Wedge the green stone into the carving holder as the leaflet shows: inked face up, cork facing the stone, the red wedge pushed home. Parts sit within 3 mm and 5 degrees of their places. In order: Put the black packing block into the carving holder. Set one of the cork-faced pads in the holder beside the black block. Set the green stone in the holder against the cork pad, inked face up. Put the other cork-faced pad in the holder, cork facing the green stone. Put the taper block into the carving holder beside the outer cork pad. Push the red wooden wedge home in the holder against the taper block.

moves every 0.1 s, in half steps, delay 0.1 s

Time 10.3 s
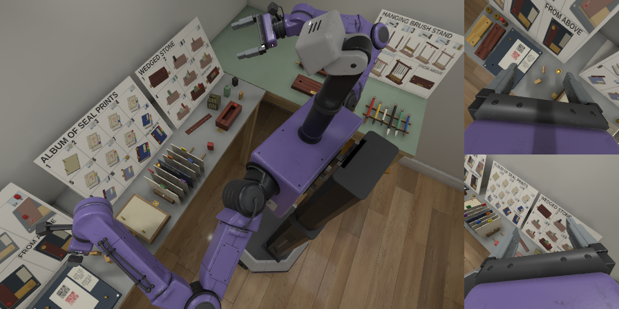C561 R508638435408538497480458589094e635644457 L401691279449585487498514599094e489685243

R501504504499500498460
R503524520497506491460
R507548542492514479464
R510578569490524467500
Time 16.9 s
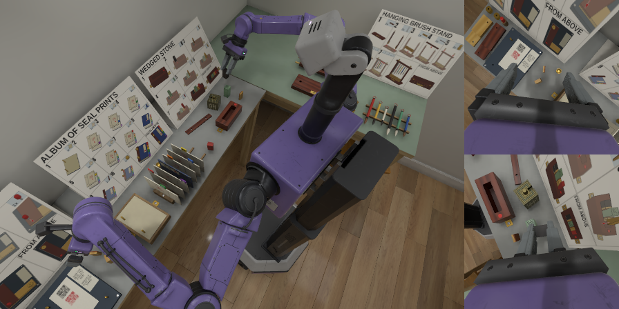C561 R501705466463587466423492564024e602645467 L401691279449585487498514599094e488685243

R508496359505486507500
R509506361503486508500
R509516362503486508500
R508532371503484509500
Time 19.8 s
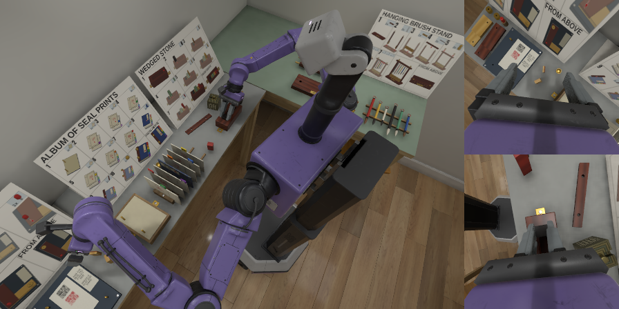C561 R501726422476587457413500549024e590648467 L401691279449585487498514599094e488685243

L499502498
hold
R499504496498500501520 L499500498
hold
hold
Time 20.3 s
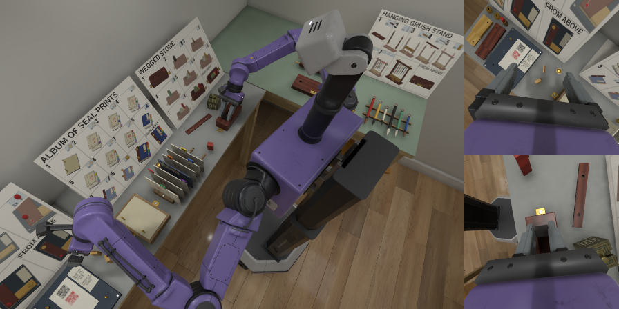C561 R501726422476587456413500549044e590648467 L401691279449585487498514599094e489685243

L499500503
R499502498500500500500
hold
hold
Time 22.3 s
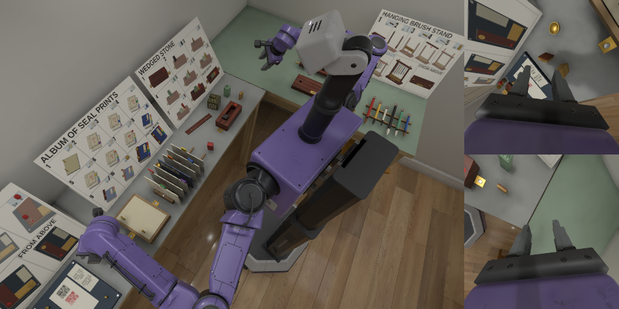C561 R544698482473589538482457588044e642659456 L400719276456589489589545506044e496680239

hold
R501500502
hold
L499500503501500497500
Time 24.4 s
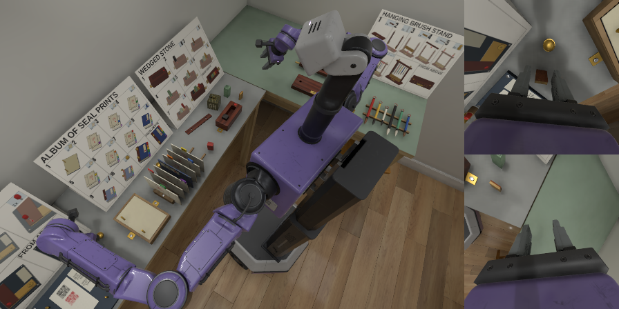C561 R545698482474588539482456588044e642659456 L394731281500600500599500512024e472671250

L500500500500500500490
L500496500500500500490
L503472503500500500490
L508444510501502502500
L518414527499506509500
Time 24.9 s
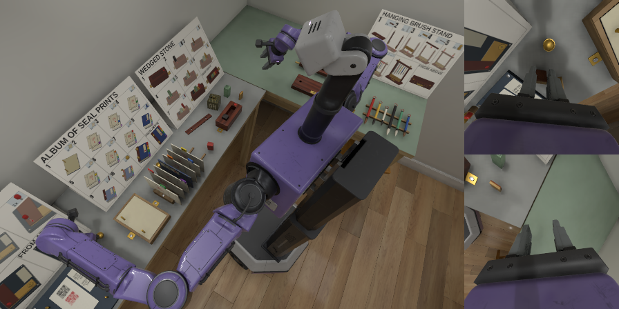C561 R544698482474588539482456588044e642659456 L395728282500600500599500512024e472671249

L532396548497508516500
L542388563496510523500
L548386572495512527500
L553396581496514529500
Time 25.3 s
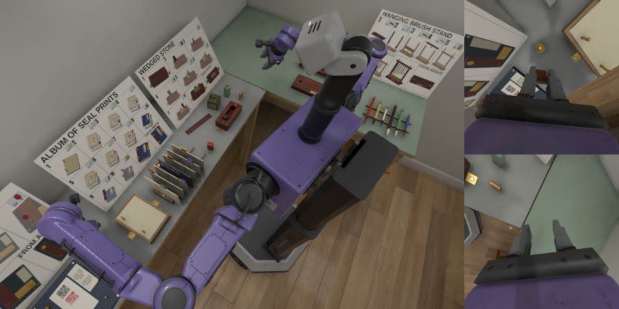C561 R545698482474588539482456588044e642659456 L401709291488599499599512507024e477672247

L561408591498514530500
L569430602502514529500
L575450613504514528500
L580470620509514524500
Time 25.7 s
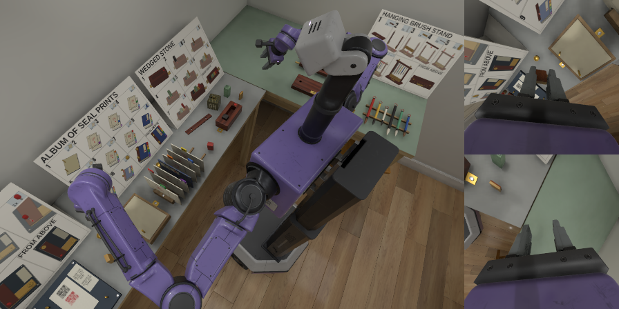C561 R545698482474588539482456588044e642659456 L412693307469595500595531498024e477672246

L583486623512516521500
L586496624516516515500
L588500623518516508500
L590500625517516500500
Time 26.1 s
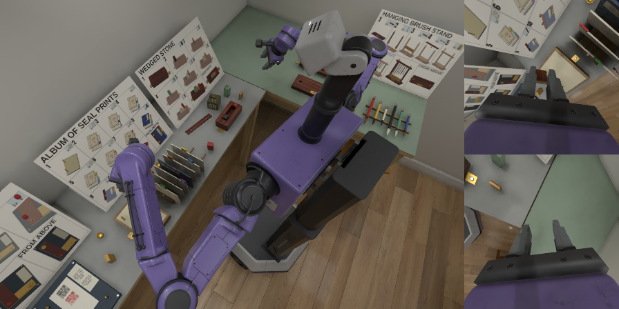C561 R545698482474588539482456588044e642659456 L428690330457590510590544493024e472671250

L592500624518518496500
L593500626516518492500
L593500626517518489500
L595500625517518488500
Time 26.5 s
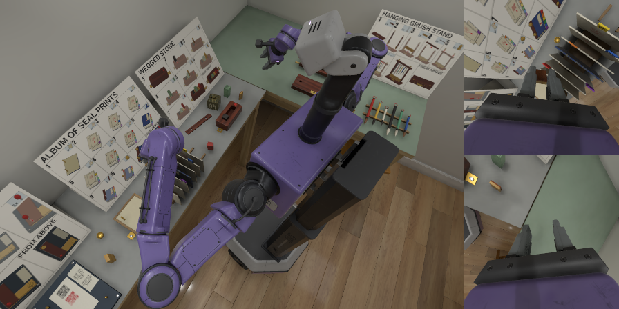C561 R545698482474588539482456588044e642659456 L445690352461589523589543488024e460662260

L596502623516518486500e441442590
L596502623514518486500
L596502623513518484500
L596500623509518484500
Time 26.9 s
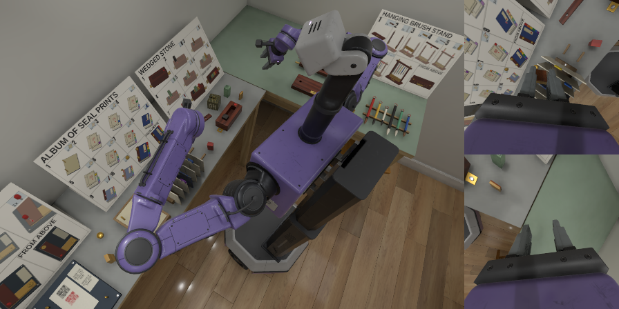C561 R545698482474588539482456588044e642659456 L462690374470589534591537481024e450651280

L596502623505516483500
L595502621497516486500e478468657
L594506619491514486500e495474666
L595514614483514489500
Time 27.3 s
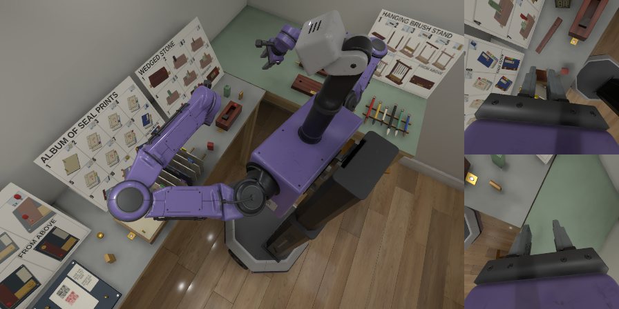C561 R545698482474588539482456588044e642659456 L479691396482591537592529472024e446643308

L592526611480514492500
L587546604478514497500
L581566598477512502500
L569586585479510506500
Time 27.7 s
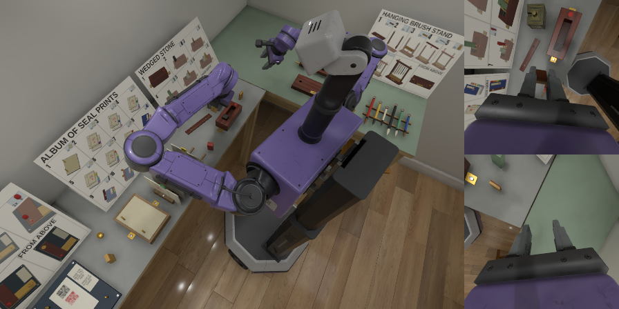C561 R545698482474588539482456588044e642659456 L496696416488596524590521461024e454641338

L558592572479510508500
L543582553481508507500
L528562535485506505500
L514536516491502503500
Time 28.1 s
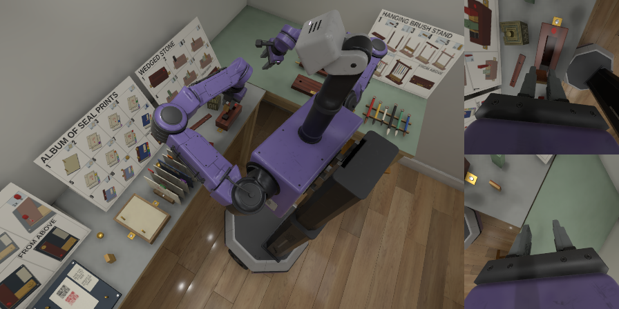C561 R545698482474588539482456588044e642659456 L506712428484598511587519454024e466645356

L506516506
hold
hold
hold
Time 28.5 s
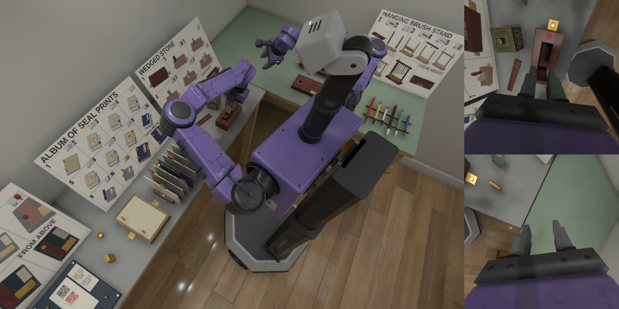C561 R545698482474588539482456588044e642659456 L507715430483598509586519453024e467646358

L498514501500502500500
L496526499
L496530499499502498500
L497522499
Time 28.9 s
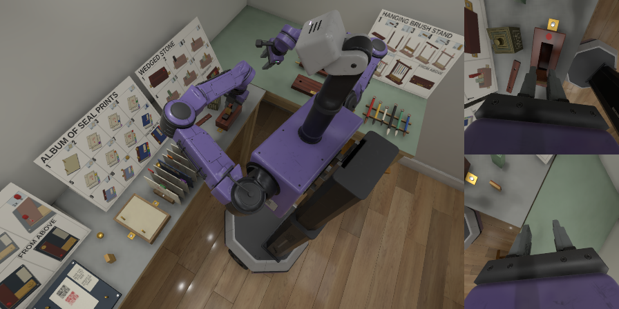C561 R545698482474588539482456588044e642659456 L507719430484598509586518452024e467648359

L502514499499500498500
L505506496
L504506499496500495500
L500508500495500491500
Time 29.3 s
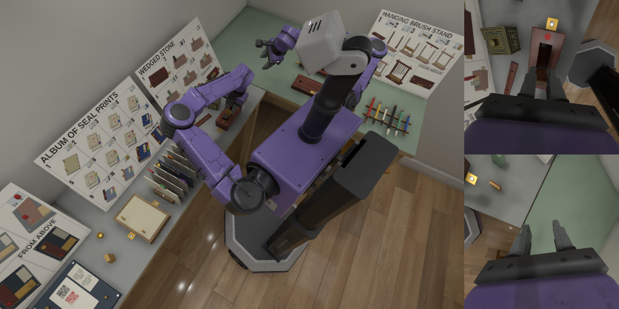C561 R545698482474588539482456588044e642659456 L507720429485599508586517452024e466649359

L496514501491500482500
L492522501490500478500
L493530498488500479500
L495528498493500486500
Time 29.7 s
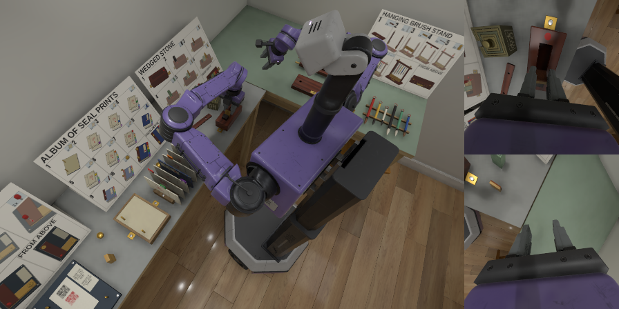C561 R544698482474588539482456588044e642659456 L506724430497600502587504451024e465654358

L497524497
L497520497
hold
hold
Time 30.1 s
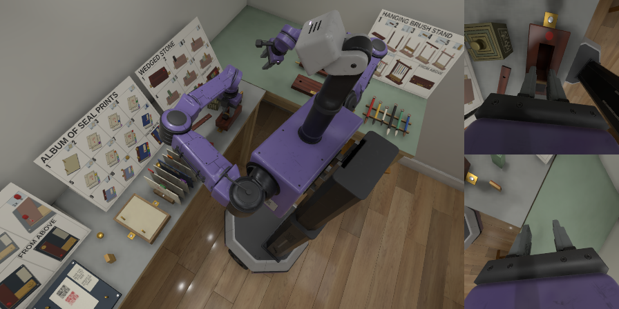C561 R545698482474588539482456588044e642659456 L505727429500600500587500451024e464657358

hold
L499500498500500500520
hold
hold
hold
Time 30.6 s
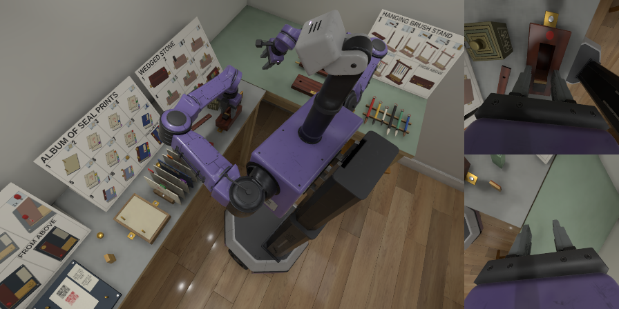C561 R545698482474588539482456588044e642659456 L505728429500600500587500451044e464657358

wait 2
L498476494
L493448486499502503500
L479416465498504505500
R497500497501500497500 L464400443498508505500
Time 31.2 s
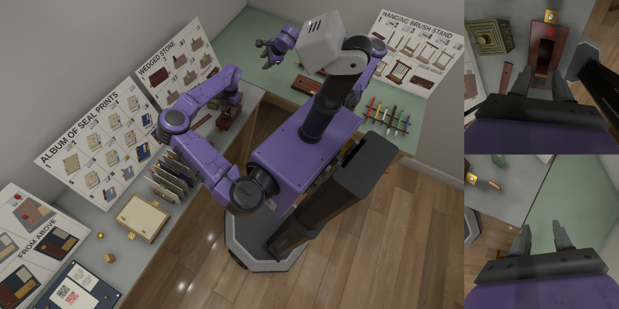C561 R545698482474588539482456588044e642659456 L504720427498600500587501450044e462652355

R478506491503492486500 L450398420496508508500
R453516481507480472500 L442406406496510508500
R423526469510468456500e370370528 L436426394495510508500
R400534460511458443500 L428444384495510508500
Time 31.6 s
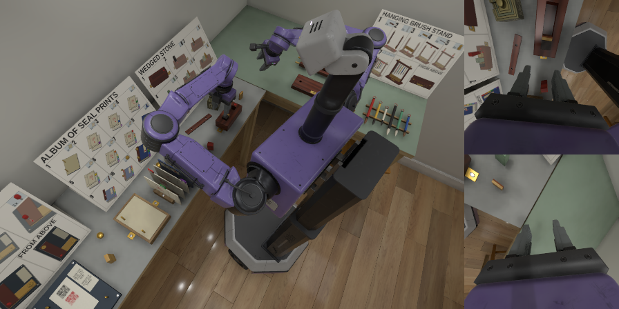C561 R538700480484590540467457584044e630643460 L494702411494600499583505445044e455640339

R387540452508452435500 L426466378495510508500
R381542448505448432500 L422482375495510508500
R383540447499450434500 L424494372495510508500
R390538451497452439500 L424498372495510508500e487512358
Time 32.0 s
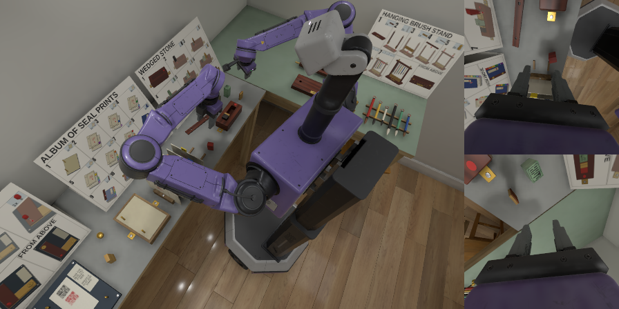C561 R516708472511590542429477566044e588628458 L479698388488599497579508440044e449637314

R413530459495462451500 L426500372495508508500e498522356
R436522470496472465500 L426500372492508507500e510528352
R465510485498484482500 L426500372492508507500e523540358
R487504494 L426498372493508509500
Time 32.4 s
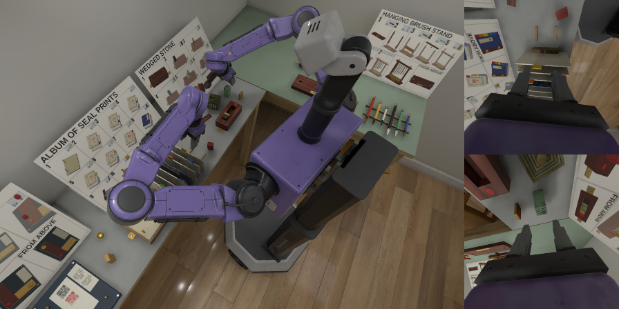C561 R503712466525587543414500551044e565630450 L465698365483599496575510435044e450642287

L426498372493508509500
L426498374493510509500
R500498500500500500500 L426500374492510507500
L424502374492508507500
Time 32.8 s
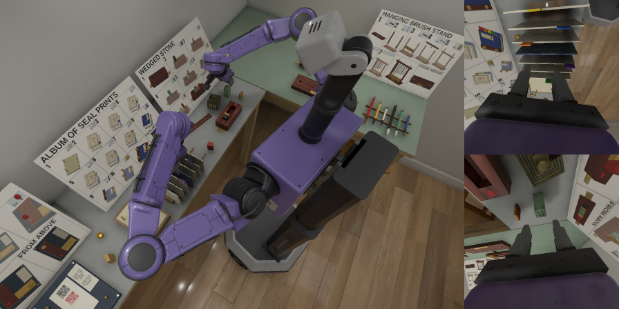C561 R503713466525587543414500551044e565630450 L451697342478597495571512430044e459659262

L424502374492508507500e575620426
L426502374493508509500e584594438
L426504372493508509500
L425508370491508510500
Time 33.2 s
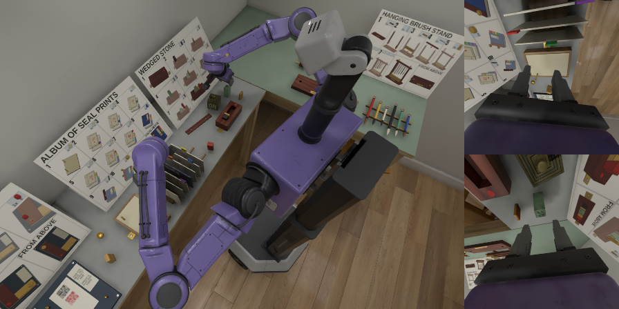C561 R503713466525587543414500551044e565630450 L437698319473596494566514426044e474679249

L423516371490508508500
L424528372490508508500
L426544378490508508500
L430556383493508509500e567546491
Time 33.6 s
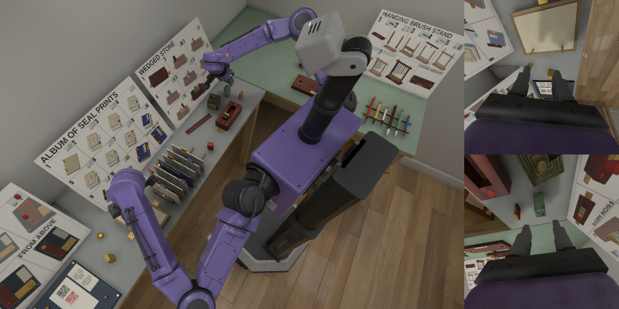C561 R503712466525587543414500551044e565630450 L421704294468594491560513421044e489686243

L434566390493508509500e558550500
L442570400493506509500e547548506
L454562421494506506500e535528502
L468544441495504504500e523510498
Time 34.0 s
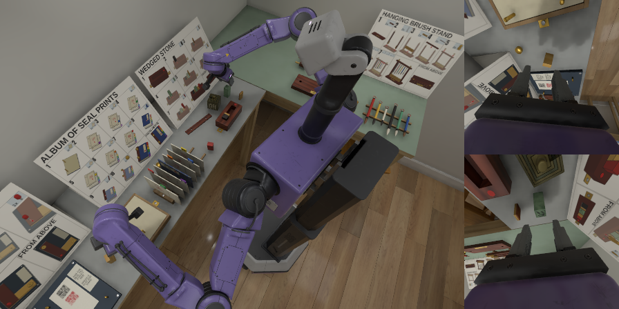C561 R503713465525586543414500551044e565630450 L411714278464593490557513419044e498694243

L482524468e515498495
L493510486
L499502496499500503500
hold
